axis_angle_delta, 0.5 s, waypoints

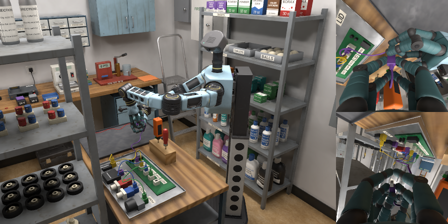R 519 253 149, 8 98 -17, -96 2 -29, 0, tips 18 -4 130, 19 9 130, -19 13 131, -19 -12 131. L 494 261 185, -25 -9 -96, -4 -99 10, 10, tips 19 12 129, 19 -14 130, -19 -4 131, -19 5 130. Base. Camera 109 1639 884, 14 -90 -40, -99 -14 -2

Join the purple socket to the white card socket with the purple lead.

right position: 0.0 0.0 0.0; rotation: 0.46 0.65 -0.60 0.6; gripper: 3.1; thumb: 0.0 -2.0 0.0; index: 0.0 1.6 0.1; middle: 0.0 1.0 0.0; ring: 0.0 -1.1 0.0
left position: 0.0 0.0 0.0; gripper: 0.0; thumb: 0.0 -3.1 -2.0; index: 0.0 4.4 -3.7; middle: 0.0 4.2 -4.3; ring: 0.0 -4.1 -4.0
base: 0.0 0.0 0.0
